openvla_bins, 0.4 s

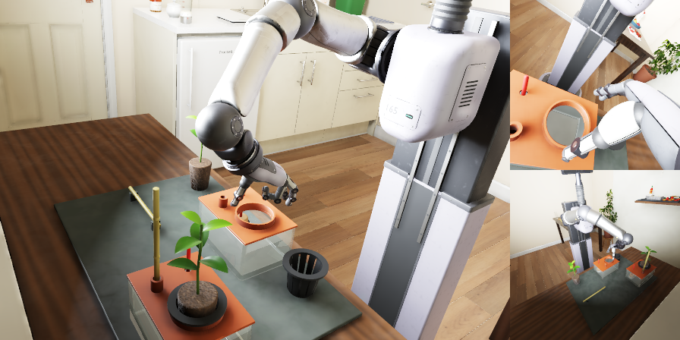R 11 54 770, -15 74 66, 96 -5 28, 81, tips 13 -9 104, 20 89 104, 5 91 105, -8 34 52. Base. Camera 551, 10 -88 -46

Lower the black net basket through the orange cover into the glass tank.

165 147 103 95 161 141 255 128 127 128 128 128 128 128 127 128 128 128 129 128 128 128
